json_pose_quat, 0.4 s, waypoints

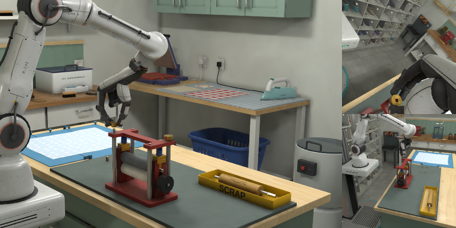R 498 80 256, 1 0 -100, -46 89 0, 19, tips 21 45 176, 34 85 178, 9 85 178, -14 60 80, -31 59 72. Base. Camera -561 -1324 660, 67 71 -21, 73 -68 1
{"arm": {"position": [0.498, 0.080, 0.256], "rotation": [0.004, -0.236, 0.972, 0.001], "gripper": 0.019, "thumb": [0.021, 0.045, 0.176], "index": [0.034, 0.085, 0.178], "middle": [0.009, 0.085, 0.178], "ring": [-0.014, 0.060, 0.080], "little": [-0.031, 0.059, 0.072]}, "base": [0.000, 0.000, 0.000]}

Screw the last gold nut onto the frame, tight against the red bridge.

{"arm": {"position": [0.498, 0.082, 0.253], "rotation": [0.005, -0.236, 0.972, -0.003], "gripper": 0.004, "thumb": [0.023, 0.063, 0.171], "index": [0.033, 0.076, 0.175], "middle": [0.009, 0.077, 0.175], "ring": [-0.015, 0.061, 0.080]}}
